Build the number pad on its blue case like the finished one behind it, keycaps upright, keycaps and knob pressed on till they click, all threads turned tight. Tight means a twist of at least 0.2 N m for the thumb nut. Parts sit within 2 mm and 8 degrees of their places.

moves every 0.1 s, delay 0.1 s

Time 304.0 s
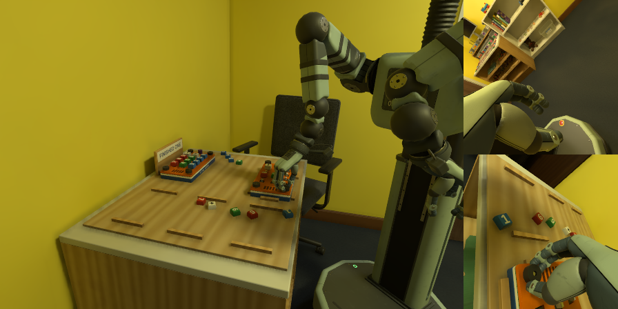C520 R541594441500600500409500460015t507526603i520553605m506554605r491536547e558479461 L606571364501600500400501504035t512485604i520437605m506437605r491466556e619473361

R499498501501509500500t515528487m498488494
R499498501501509500500
R499498501500510501500
R499499501500510501500t517529486i497486495m499488495
R499499501501510500500t517531484i497485494m500487494
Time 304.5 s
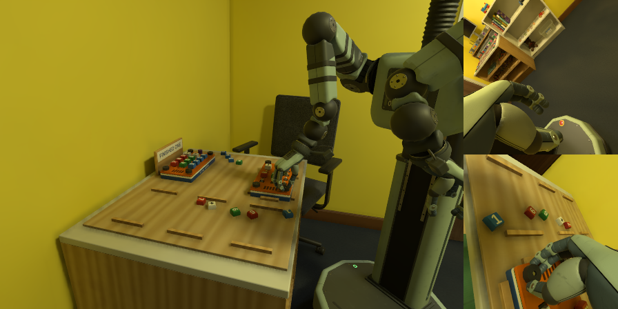C520 R541594441500600500403500475015t507526603i520553605m505553604r491536547e562480455 L606571364501600500400501504035t512485604i520437605m506437605r491466556e619473361

R500499501501514500500m500489495
R500499500501520500500
R501499500500496500500t518530485
hold
R500500500
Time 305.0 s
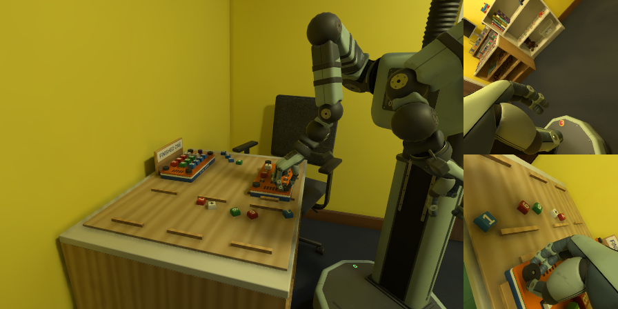C520 R541594441499600500402499482015t509526603i520555605m504552604r491536547e564481452 L606571363501600500400501504035t512485604i520437605m506437605r491466556e619473361

Ri497482493m500491496
R500499499
Rt511521492i497488496m500494498
R500499499500500500500t503505499i498497500m500499500
Rt500499500i499501500m500501500
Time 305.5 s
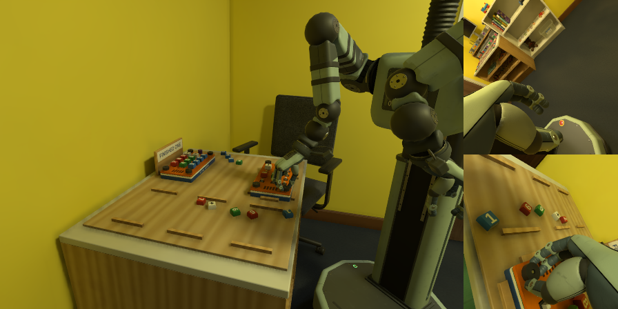C520 R541594442500600500402500481015t510526604i521555605m504551604r491536547e563480453 L606571364501600500400501504035t512485604i520437605m506437605r491466556e619473361

Rm500501500
Rt501500500i500501500m500502500
Ri500501500m500502500
R501498500t502498500i500504500m500505500
R501496500t503494500i500506500m500507501r500499503
R501495500t505494500i499504500m501506501r501498505
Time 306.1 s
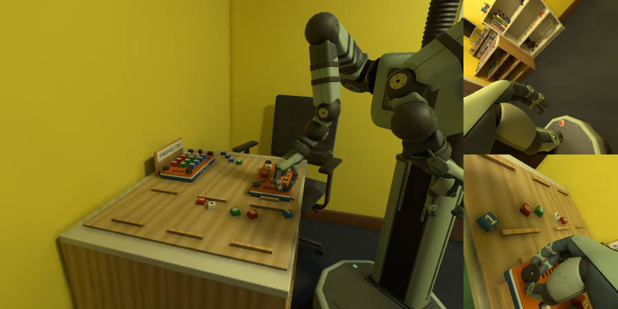C520 R540594441499600500402499481021t508522604i521557605m504555604r491536547e563480453 L606571364501600500400501504035t512485604i520437605m506437605r491466556e619473361

R501493501m501503501r501498506
R501490501t502500500i499499500r500499505
R501488501t500501500r500499504
R501489502
R500493501
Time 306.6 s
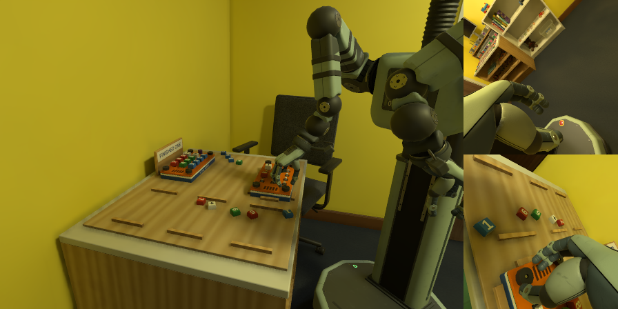C520 R540589441500600500402500481030t513517604i520560605m505560605r491534554e565476455 L606571363501600500400501504035t512485604i520437605m506437605r491466556e619473361

Rm500501500
hold
hold
R485501500500503500500t500499500i500502500m500501500
R467502499500505500500
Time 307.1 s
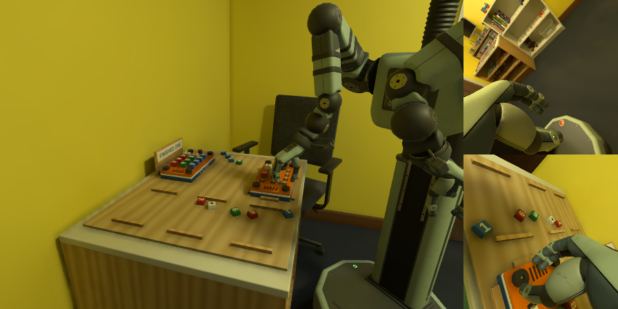C520 R540588441500600500402500482030t513517604i520560605m505561605r492533555e565474456 L606571363501600500400501504035t512485604i520437605m506437605r491466556e619473361

R454503498500508500500
R447504497500510500500
R443504496500512500500
R442504496500514500500
R443503497500515500500
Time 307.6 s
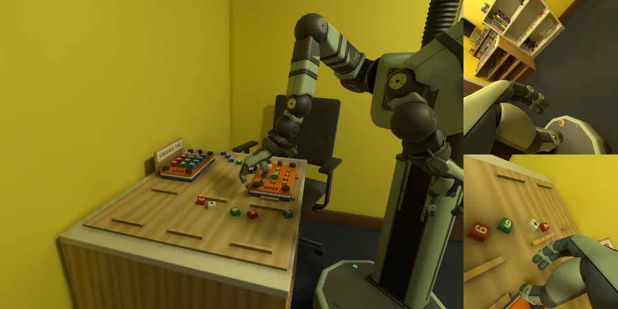C520 R512590439500600500400500500032t513517604i520562605m505562605r492533555e558479462 L606571364501600500400501504035t512485604i520437605m506437605r491466556e619473361

R443503497500514500500
R443504497500513501500
R444504496500512501500
R451503497500509501500
R461501498499506501500
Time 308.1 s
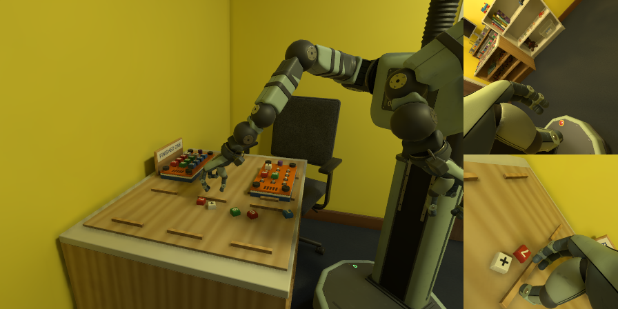C520 R481592436501600501403501524032t513517604i520562605m505562605r492533555e551497460 L606571364501600500400501504035t512485604i520437605m506437605r491466556e619473361

R478499499499503501500
hold
hold
hold
hold
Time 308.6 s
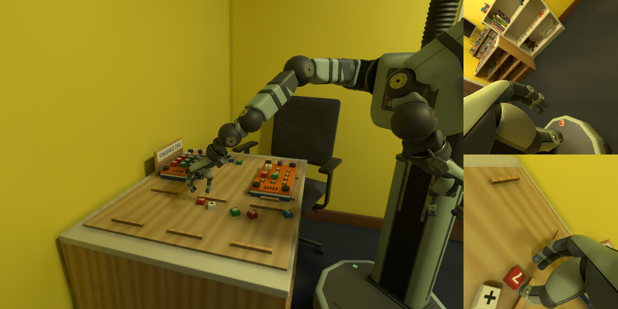C520 R473592436500600500404500527032t513517604i520562605m505562605r492533555e550508458 L606571364501600500400501504035t512485604i520437605m506437605r491466556e619473361

hold
R501505499
R502511497
R502513498
R501511500
R501510501500499501500
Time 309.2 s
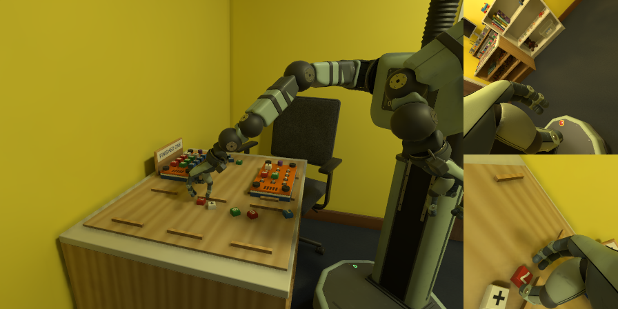C520 R473596434500600500404500527032t513517604i520562605m505562605r492533555e551512457 L606571364501600500400501504035t512485604i520437605m506437605r491466556e619473361

R502509501
R502504501
hold
hold
R501499501
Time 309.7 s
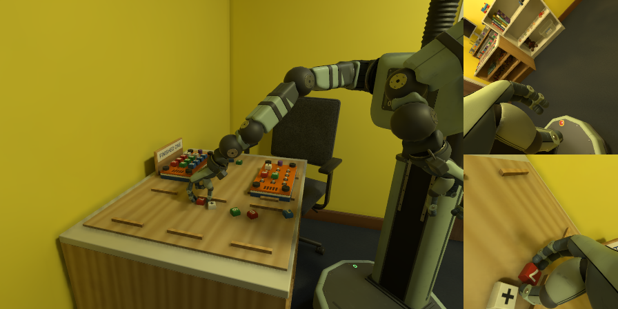C520 R473600434500600500403500526032t513517604i520562605m505562605r492533555e551515457 L606571364501600500400501504035t512485604i520437605m506437605r491466556e619473361

hold
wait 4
R502499502
hold
hold
hold
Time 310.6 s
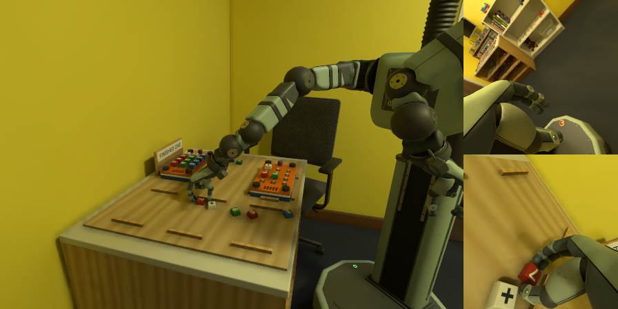C520 R473600434500600500403500526032t513517604i520562605m505562605r492533555e551515457 L606571364501600500400501504035t512485604i520437605m506437605r491466556e619473361

Rt500503500i500496500m500496500
Rt500504500i500495500m500495500
Rt500504500i500495500m500495500
Rt500504500i500495500m500495500
Ri500495500m500495500
Rt500501500i500495500m500495500
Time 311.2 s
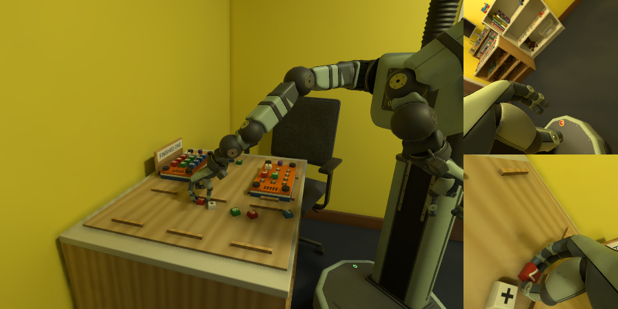C520 R473600434499600500403500526022t513521604i520556605m505555605r492533555e551515457 L606571364501600500400501504035t512485604i520437605m506437605r491466556e619473361

Rt500502499i500498499m500498499
Rt501511498i499496499m500496498r500501499
R501499501t502519495i499493498m500494497r500500497
R502497502500498500500t502520494i499492497m500492496
R509490505500490500500t501520494i499489497m499490496r500500498
